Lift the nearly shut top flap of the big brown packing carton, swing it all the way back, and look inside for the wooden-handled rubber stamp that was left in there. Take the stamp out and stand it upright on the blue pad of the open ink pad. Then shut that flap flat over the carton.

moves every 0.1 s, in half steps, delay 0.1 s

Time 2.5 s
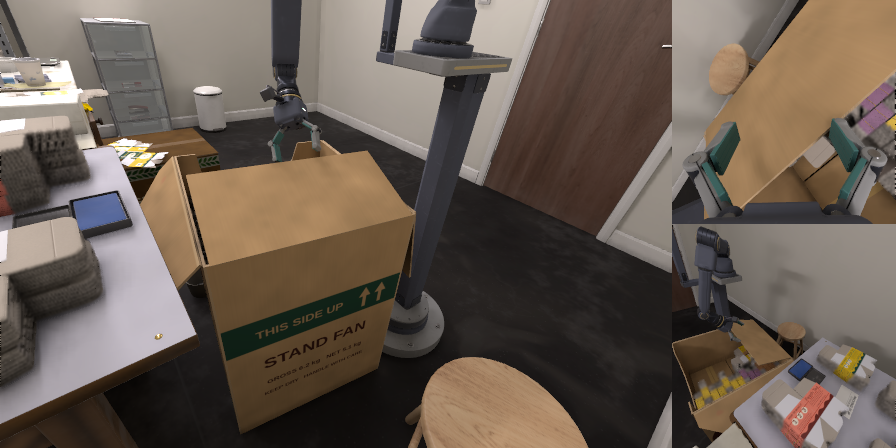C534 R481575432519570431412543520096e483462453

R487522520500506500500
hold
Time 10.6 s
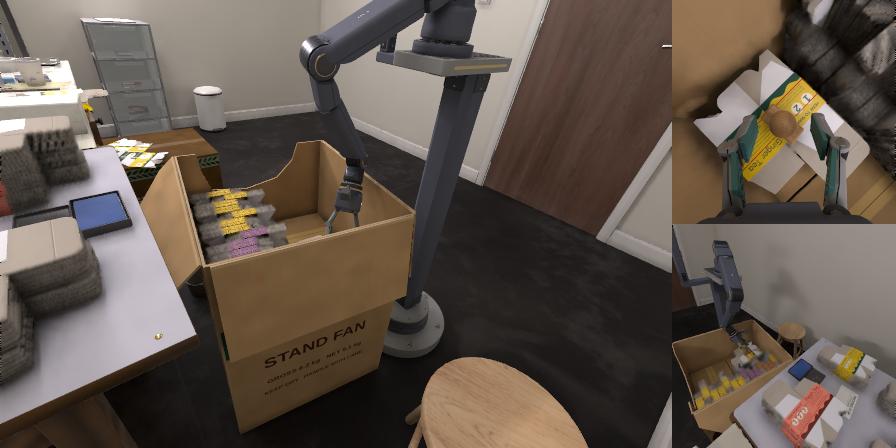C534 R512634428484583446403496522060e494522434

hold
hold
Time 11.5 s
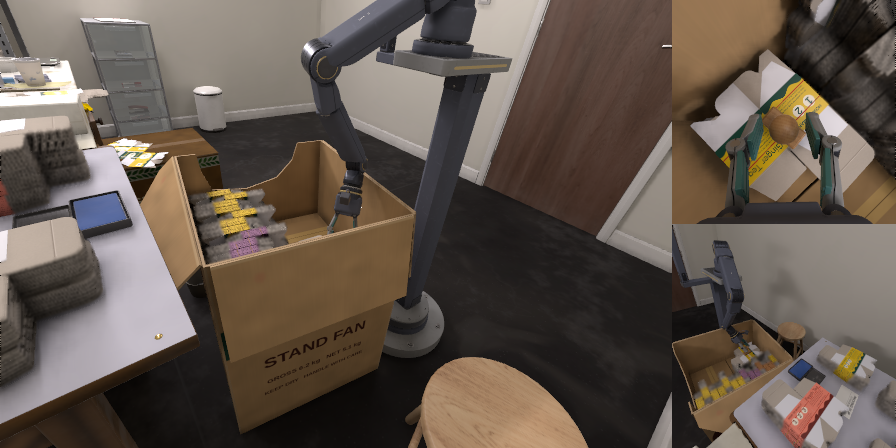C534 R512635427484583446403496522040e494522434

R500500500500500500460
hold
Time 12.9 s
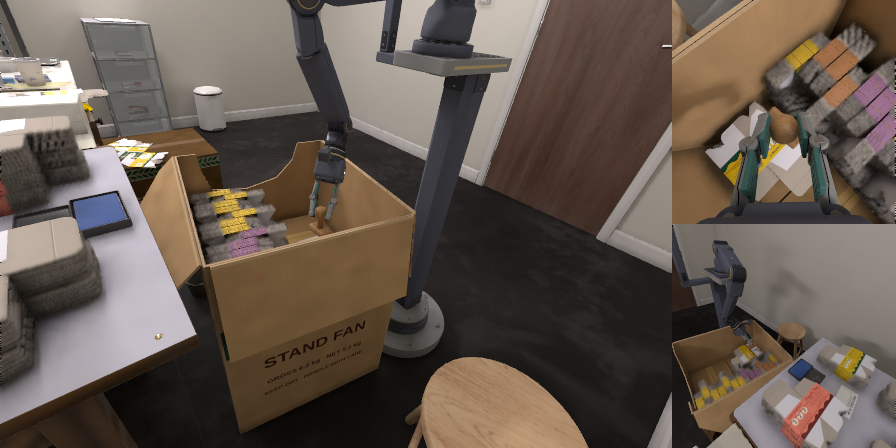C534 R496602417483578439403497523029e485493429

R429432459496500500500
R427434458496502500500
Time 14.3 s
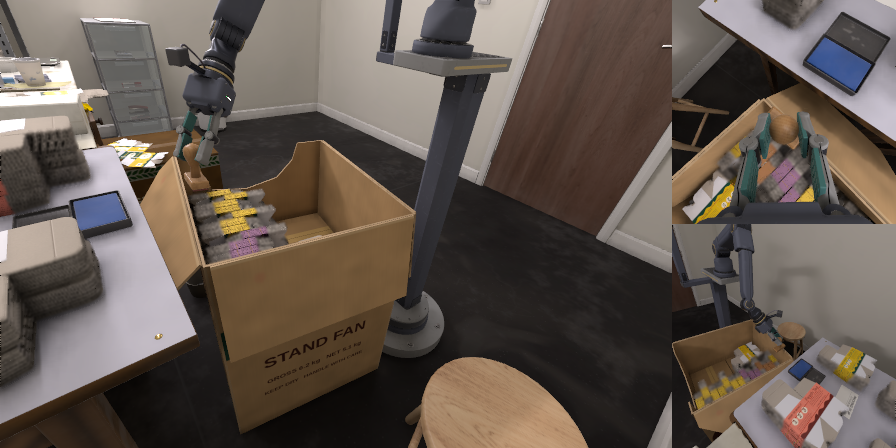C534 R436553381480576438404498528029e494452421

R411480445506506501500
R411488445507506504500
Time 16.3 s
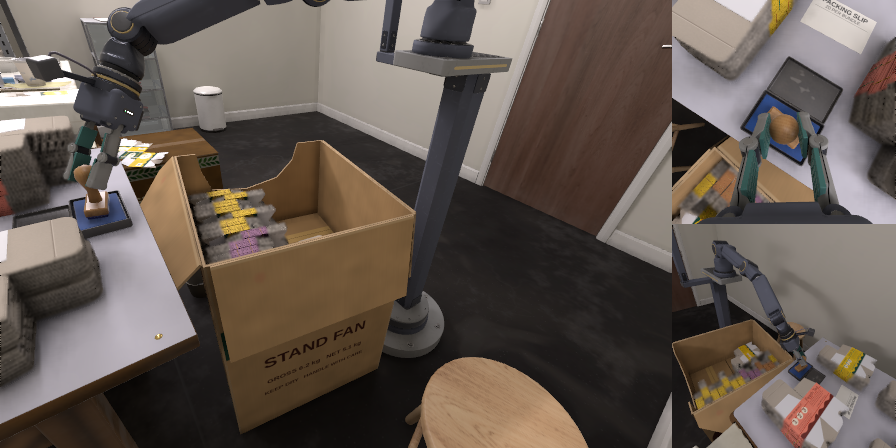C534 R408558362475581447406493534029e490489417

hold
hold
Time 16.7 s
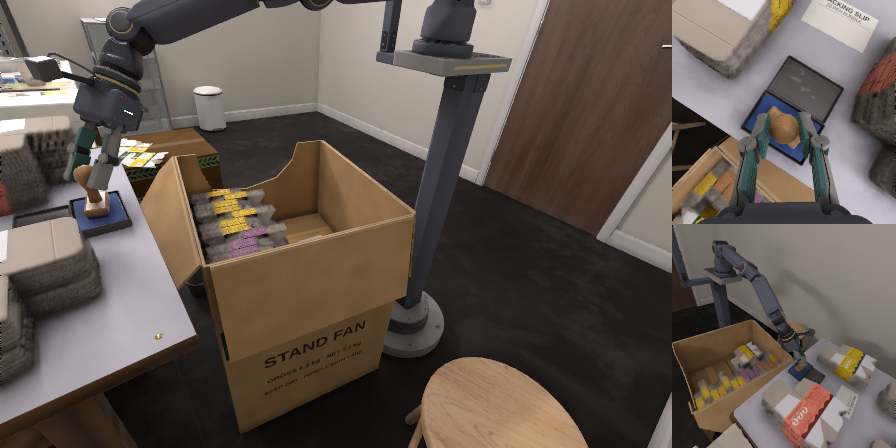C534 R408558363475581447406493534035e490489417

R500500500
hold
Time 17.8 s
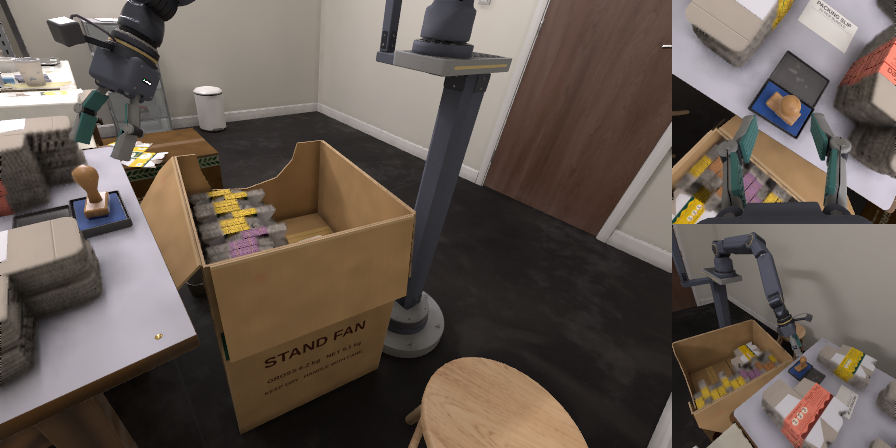C534 R417546367463584459408474530068e502458403

R568518477530496525500
R573526477531496523500
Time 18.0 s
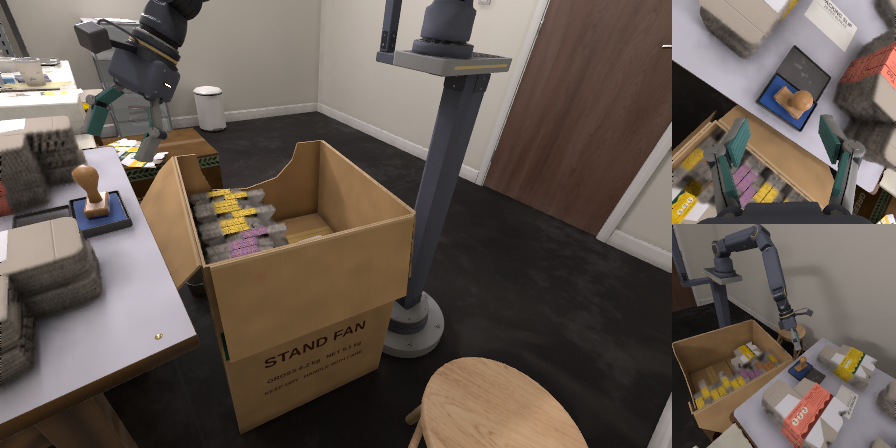C534 R425547365455583467411462525085e510454397

R577532477529494522500
R582540477529492522500
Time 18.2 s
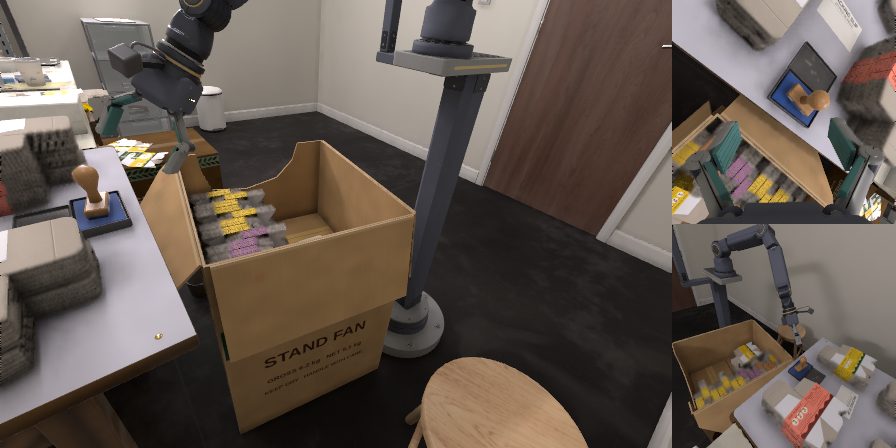C534 R433550363449582476414452519096e518454391

R587546480529492522500
R591550486526490520500
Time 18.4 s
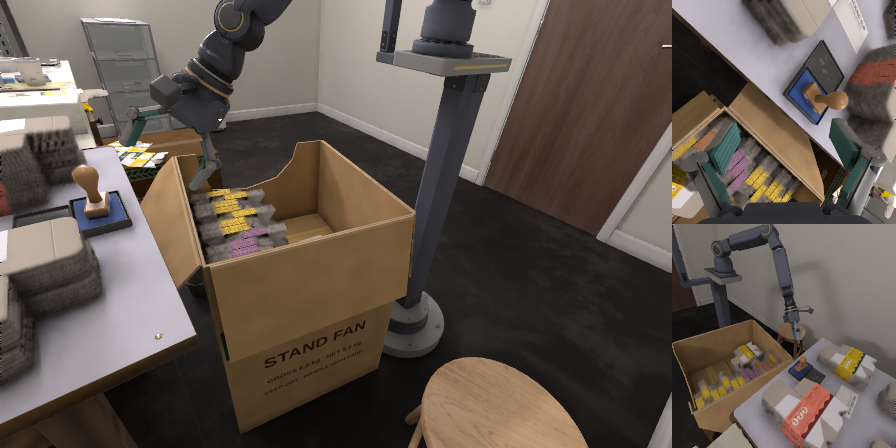C534 R440553361444581482417445512096e522455388

R592552492525488517500
R594552497524488515500
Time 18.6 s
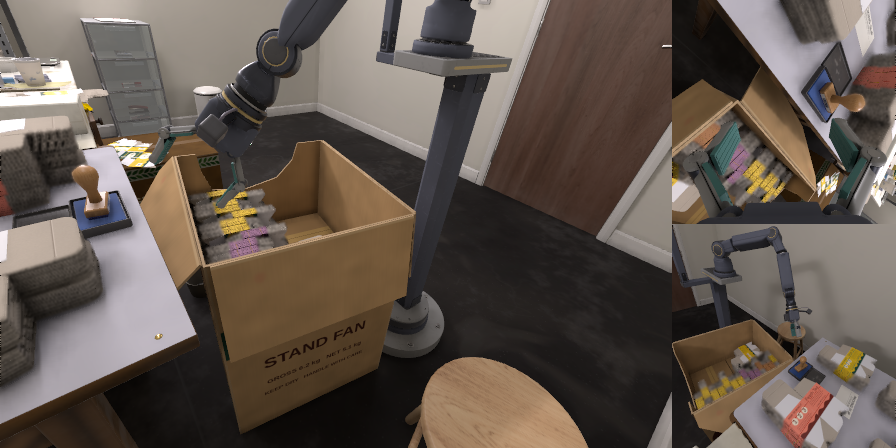C534 R452560359437577488423437501096e536460379

R595552500522486514500
R592554505519484512500
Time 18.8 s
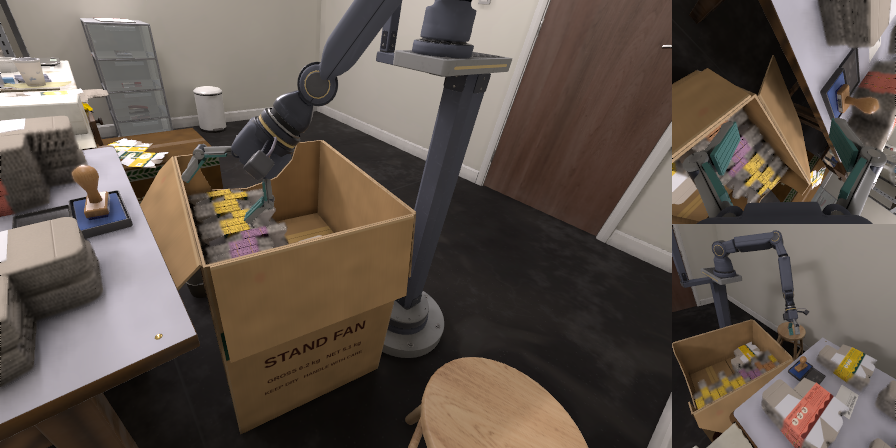C534 R460564358434575491426434494096e542463377

R592556509517484511500e566540485
R593556512516482508500e558538487
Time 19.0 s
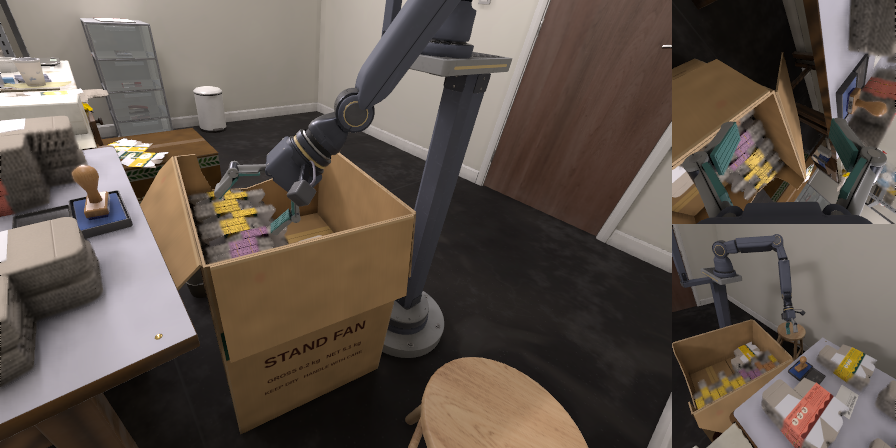C534 R471570359431572493430431484096e549467375

R592556514515482506500e528526494
R590558517515482506500e504520497
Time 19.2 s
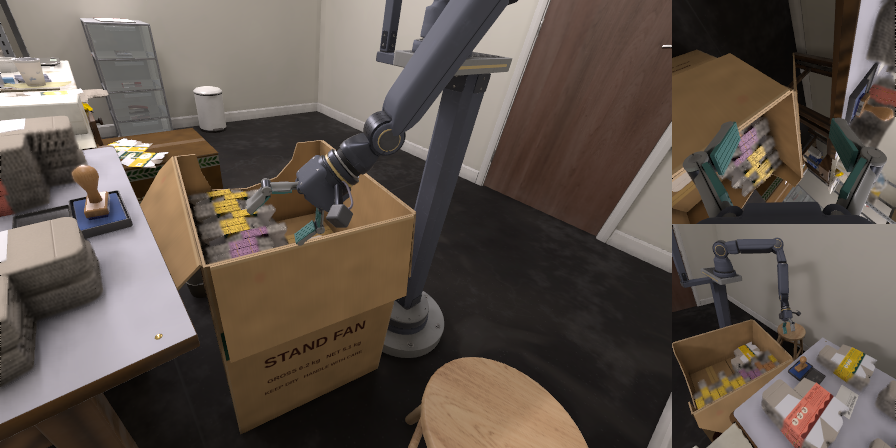C534 R481576360429570492434429475096e556471373

R590556517513482505500e506528497
R589554519513480505500e505532498
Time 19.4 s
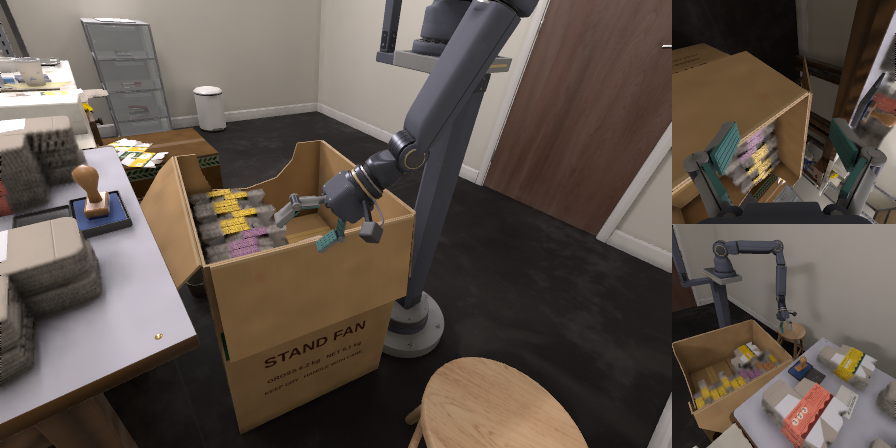C534 R491583362427568491438429466096e557474373

R590556522514480503500e501536498
R590556526512480502500e503542499
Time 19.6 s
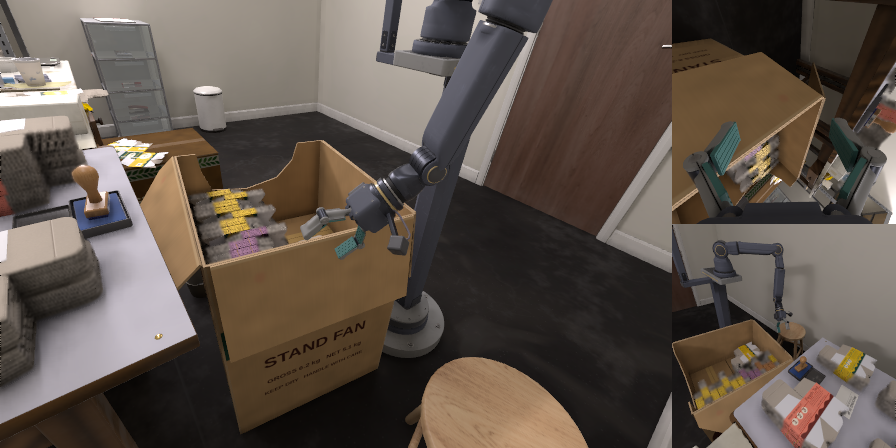C534 R501589364427567489442430458096e558477373

R590554526512480502500e512548499
R588554530513480500500e508552502
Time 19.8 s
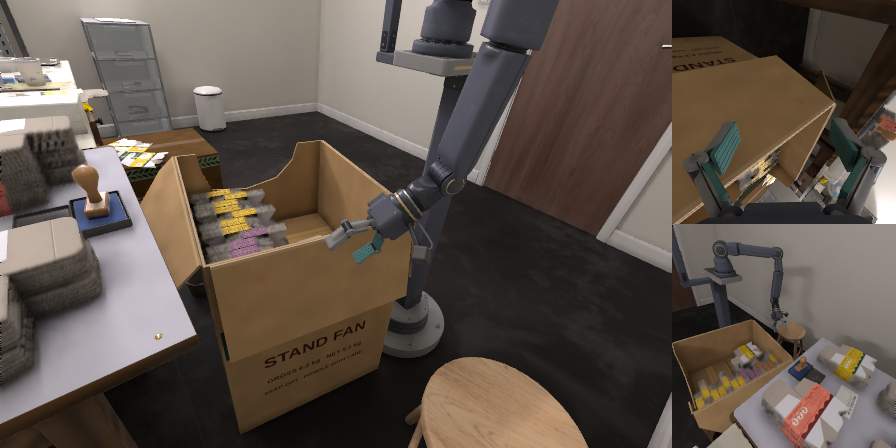C534 R511595367427567487446432451096e559482372

R589554533513480500500e502556505
R587552536513480500500e503560508
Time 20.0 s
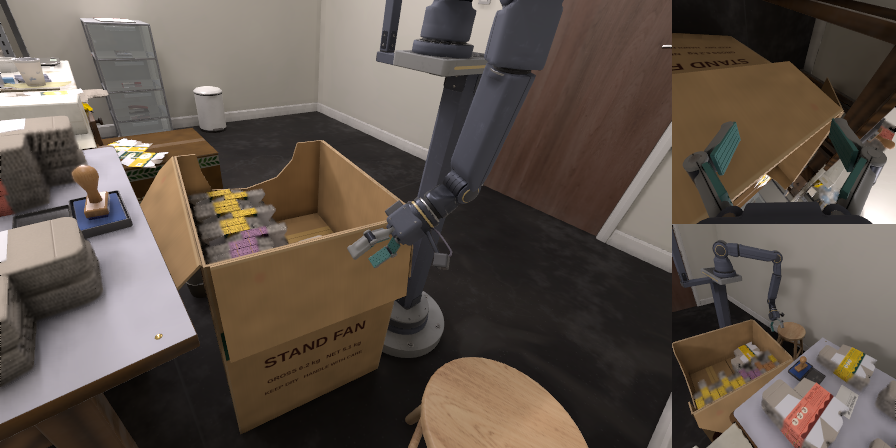C534 R521601370428567485451434443096e560488373

R584552542513482500500e510564512
R582554547515482501500e511568514
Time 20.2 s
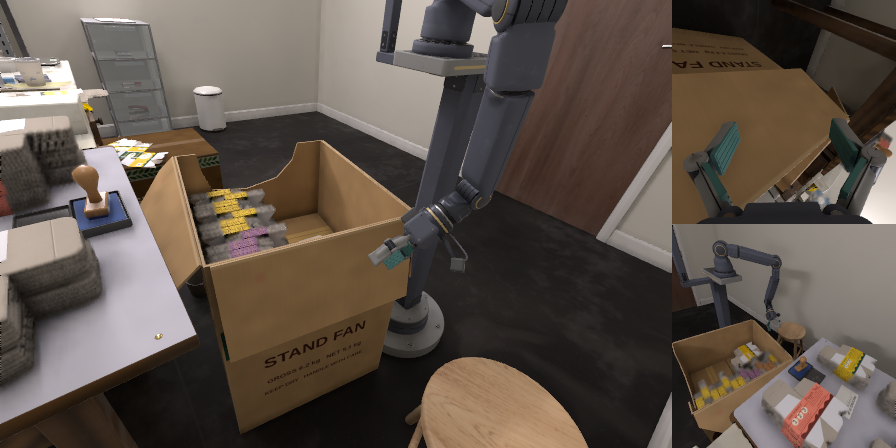C534 R531606374428568483456437436096e561495373

R576554553516480499500e510572521
R570552561514482498500e515570523
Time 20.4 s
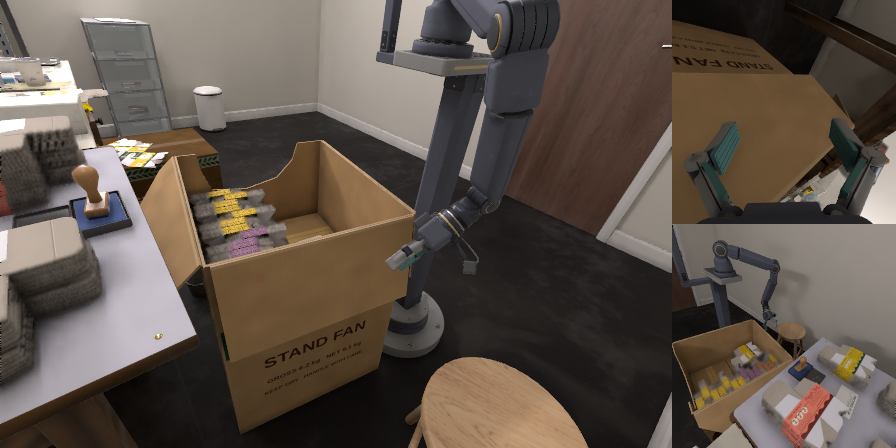C534 R542614380429568482462442428096e563507376

R564550567513482500500e517572529
R551546567513484500500e511566531
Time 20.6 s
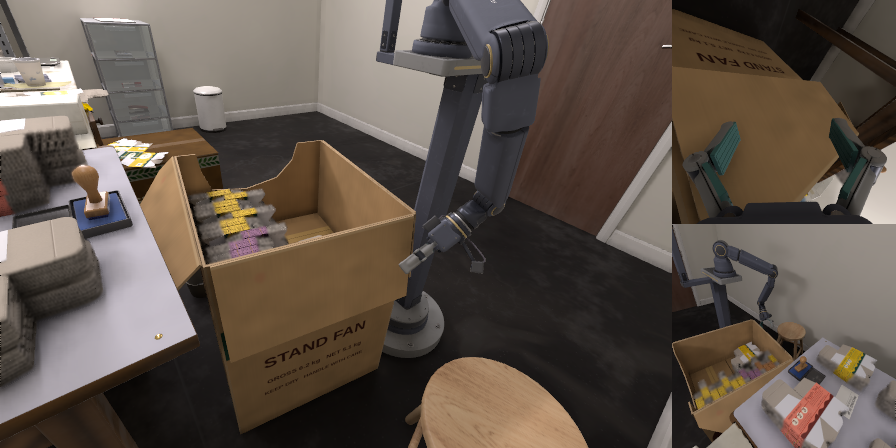C534 R548618386431569481466445424096e564510378

R535538563512488499500e513554527
R525530551509490500500e509542522
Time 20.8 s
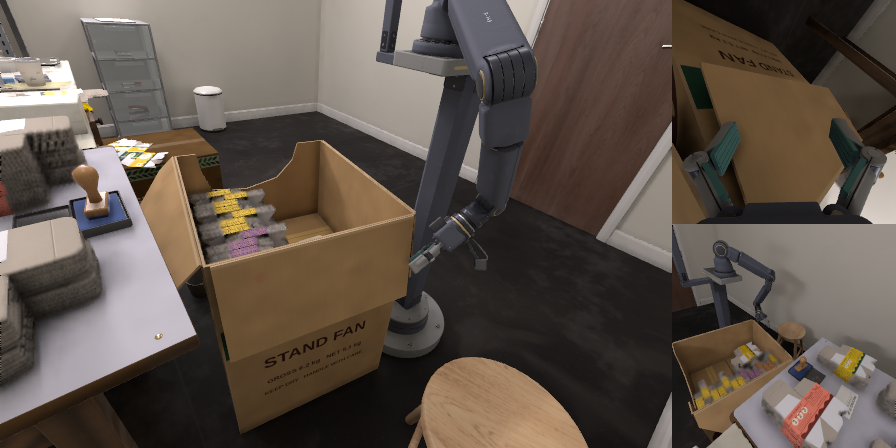C534 R554623393431570480471449419096e565518381

R518522539507492499500e506530519
R508512520
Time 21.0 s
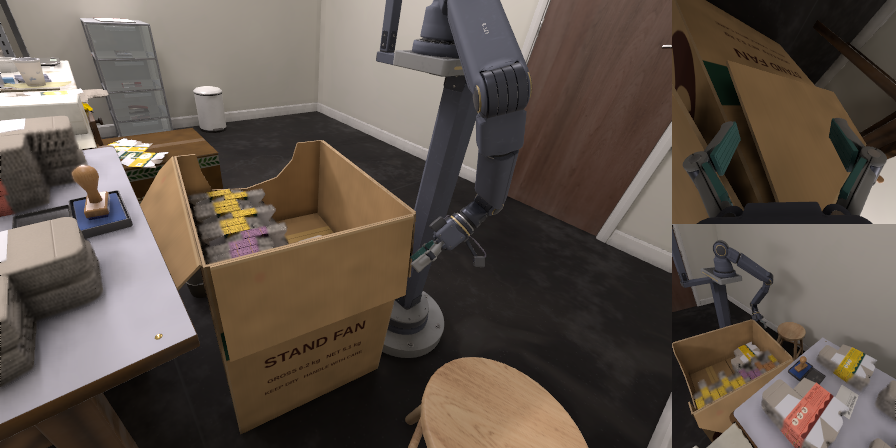C534 R557627400432570480476452416096e567525385

hold
R500500500
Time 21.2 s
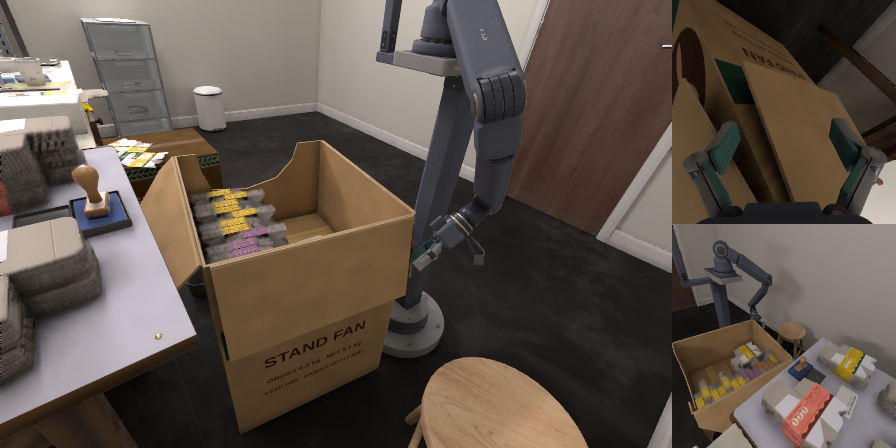C534 R558628402432571480476453415096e567525385

hold
R496502498
R482512491502498501500
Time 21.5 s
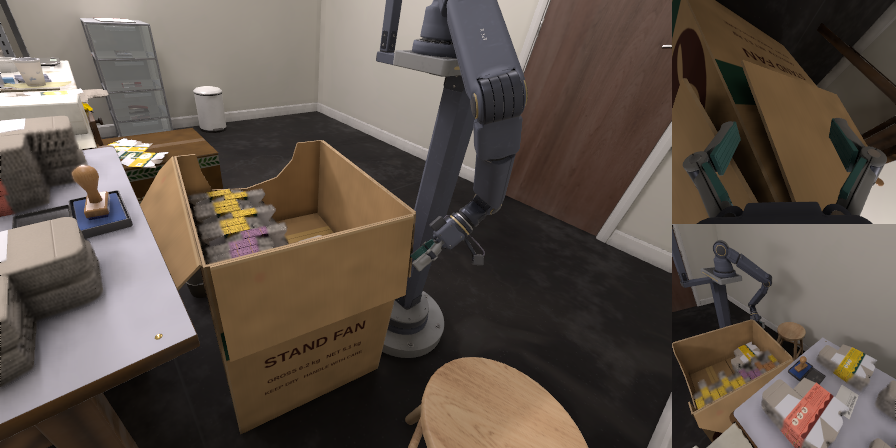C534 R558628402433571480476453415096e567525385

R467520481e491502500
R461524475503498499500e494498499
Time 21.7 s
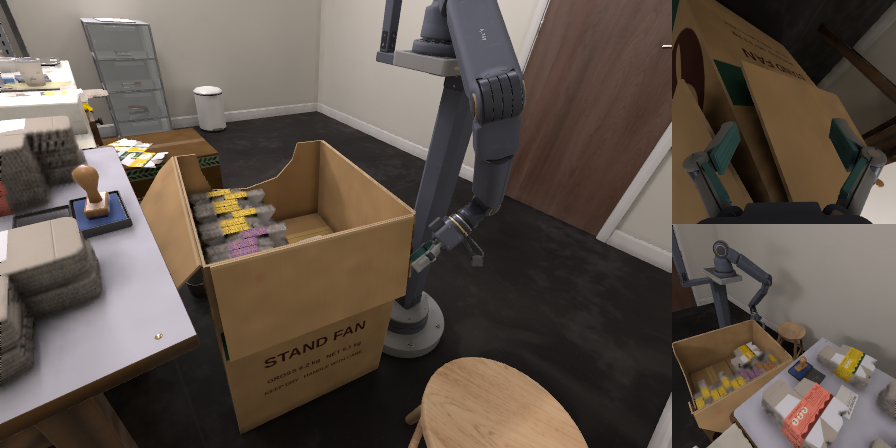C534 R555630400432571480477454414096e566525385

R463522476503498499500e496498498
R474512480499498502500
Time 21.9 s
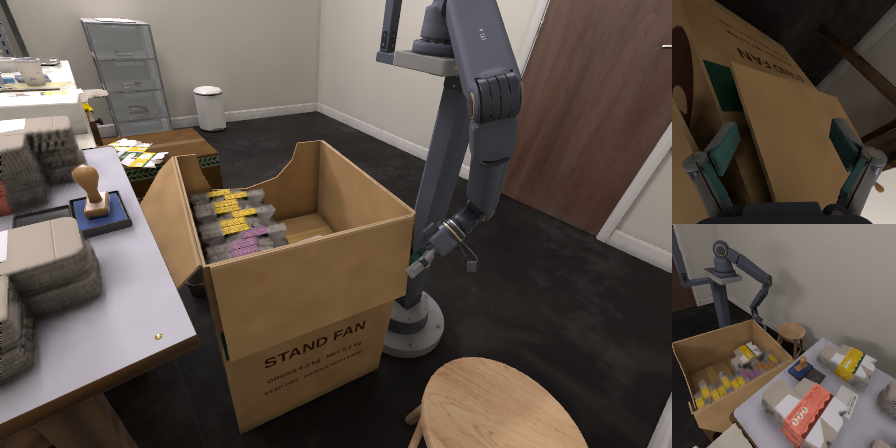C534 R552632398433571480477454414096e566525385

R490500481498496504500
R499486477495496506500e498498499
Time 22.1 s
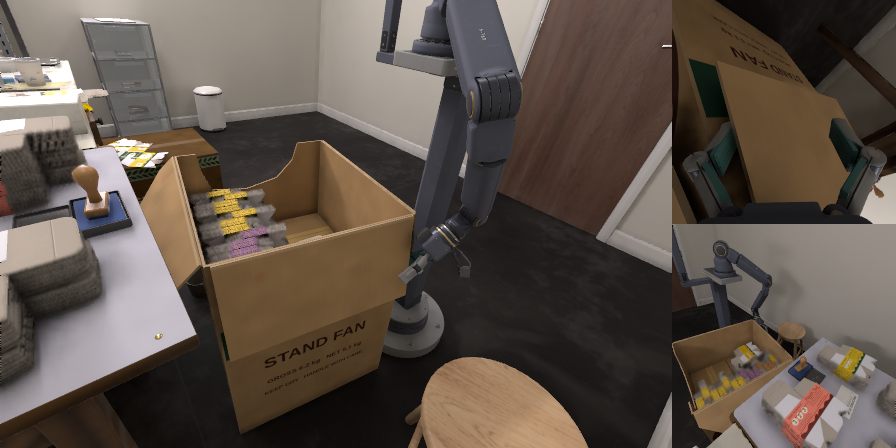C534 R549634396433571480478454414096e566525385

R507474470488496510500e496498498
R520460456485496512500e496494495
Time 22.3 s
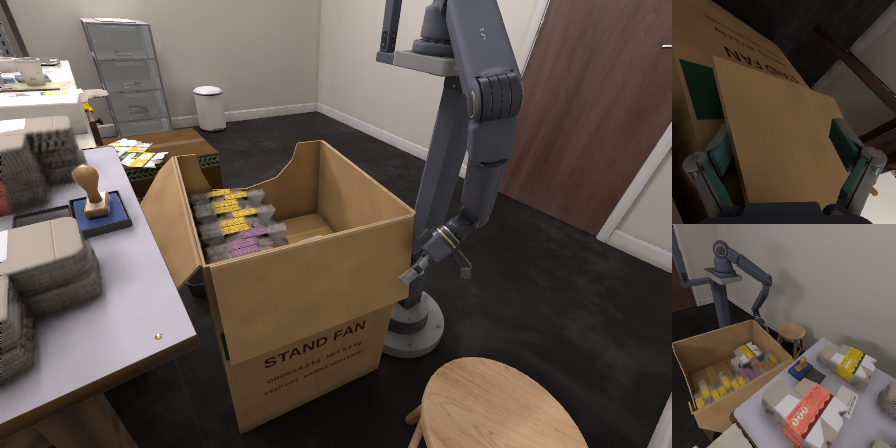C534 R549632394431569478480453414096e565525385

R532446442483494511500e500484491
R538436432481496510500
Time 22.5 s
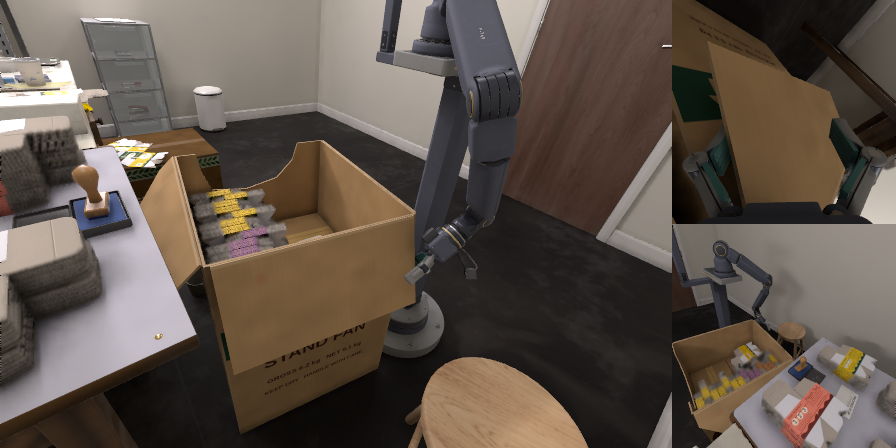C534 R551628389429565473484447417096e565524385

R537430429482498509500
R537426429485500508500e499460479
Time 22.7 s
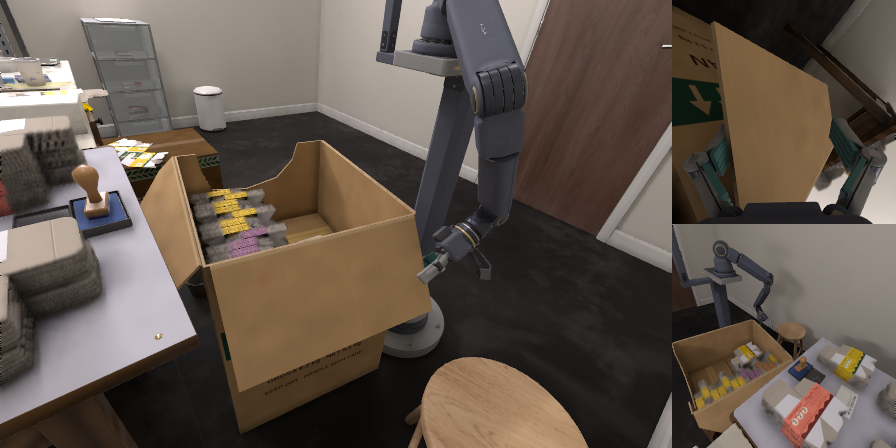C534 R555621382427560467487441421096e566521383

R535420433487502507500e490458479
R530414439491504504500
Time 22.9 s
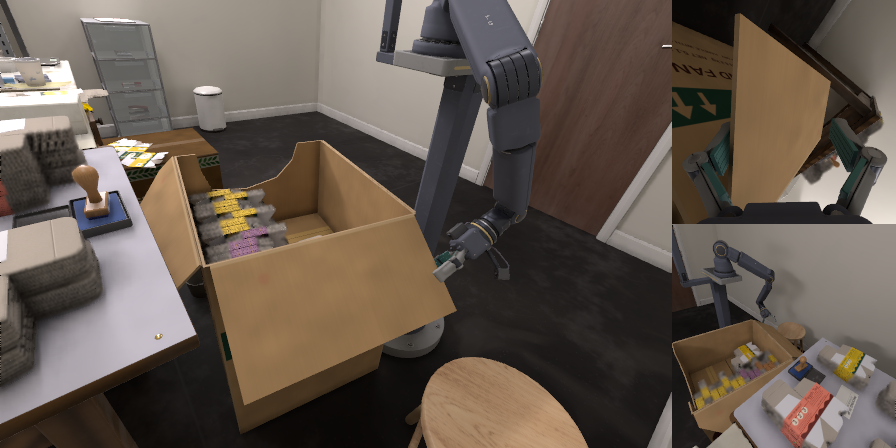C534 R559613374425556464489436424096e567517381

R526410446495504504500
R519404456500504504500
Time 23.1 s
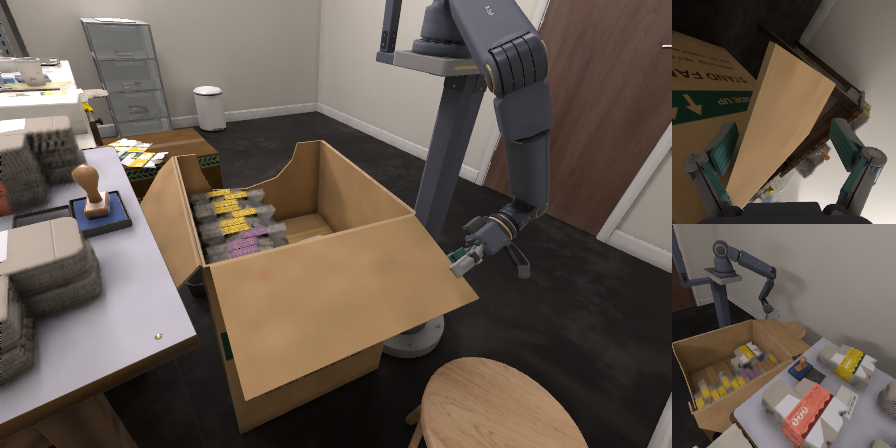C534 R563604368424553463489433426096e566511378

R513398466503504504500
R503394486505506503500
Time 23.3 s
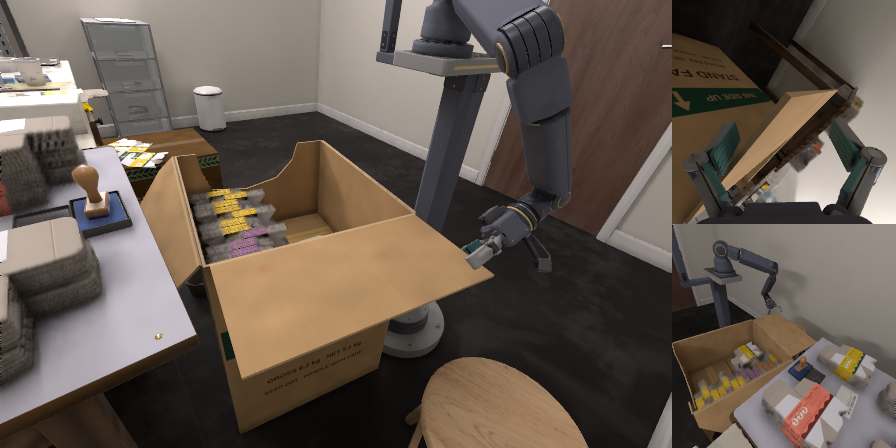C534 R565593363423552464489433427096e566503375

R491396509508508502500
R476406533513508500500e470412493
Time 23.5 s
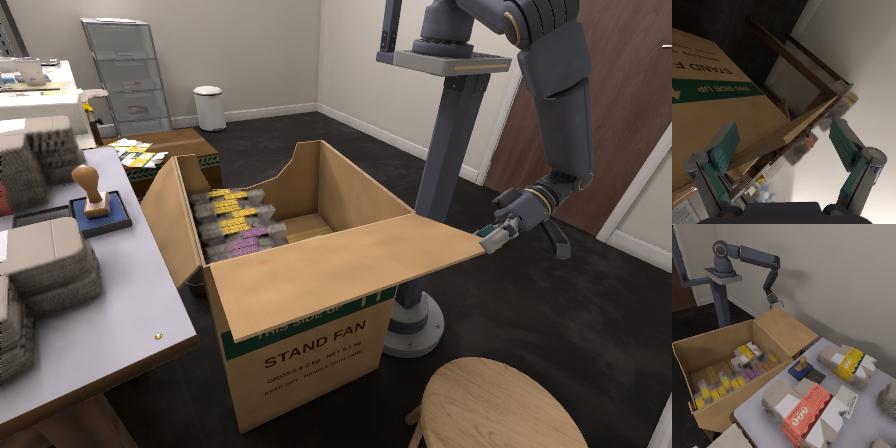C534 R566581361422552466488434426096e564493373

R465416554516510499500e479406498
R456432572518512500500e471420503
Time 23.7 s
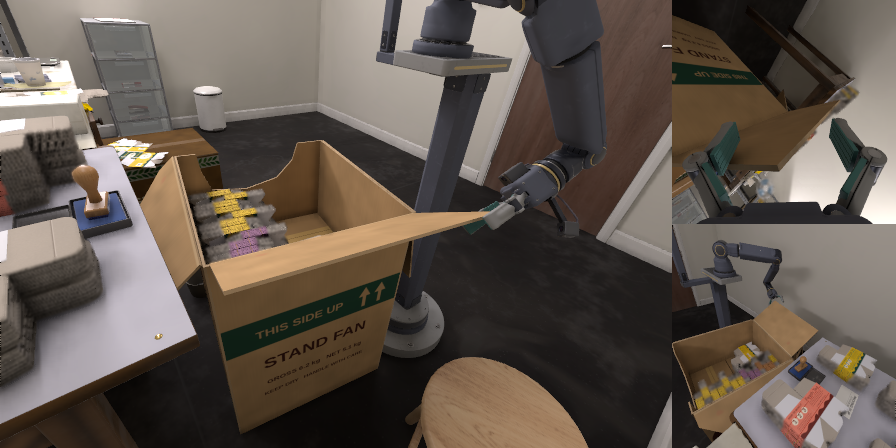C534 R563569366421555472485439422096e560478372

R449446582519512498500
R438460585520514497500
